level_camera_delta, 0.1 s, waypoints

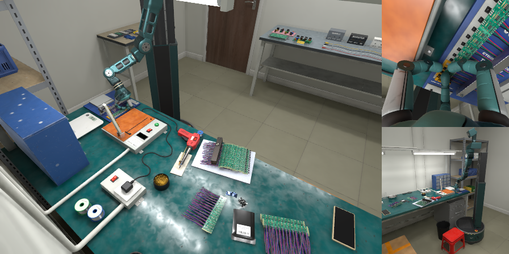R -413 793 1085, 3 100 4, -81 0 59, 13, tips 0 -15 137, 13 7 136, -13 7 136. Base. Camera 1560, 0 66 75, 100 0 0

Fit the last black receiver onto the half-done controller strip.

R500490500500499500501t500501500i500500500m500500500 B500500500
